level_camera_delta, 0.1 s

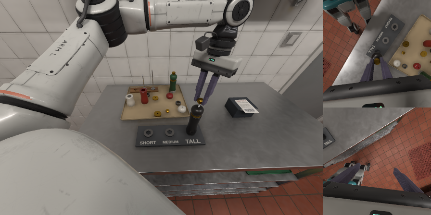R 475 178 -24, 0 100 0, 81 0 -59, 128. L 152 267 330, -7 100 -6, -69 0 73, 23. Base. Head 36 43. Camera 503, 0 68 73, 100 0 0

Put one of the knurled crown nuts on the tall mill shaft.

R500500500 L499506499500500500477 B500500500
